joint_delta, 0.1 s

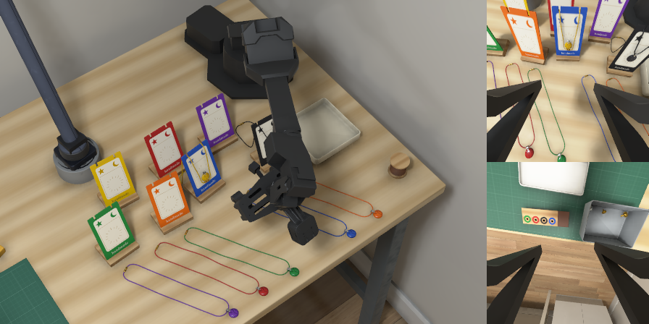R joints 1 -4 99 -1 86 -3, 396 -470 200, -2 -2 -100, -6 100 -2, 66. L joints 36 44 48 23 119 38, 381 153 135, -62 2 -79, 5 100 -2, 66. Camera 1006 -452 1454, -42 40 -81, 70 71 -2

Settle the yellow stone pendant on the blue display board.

done
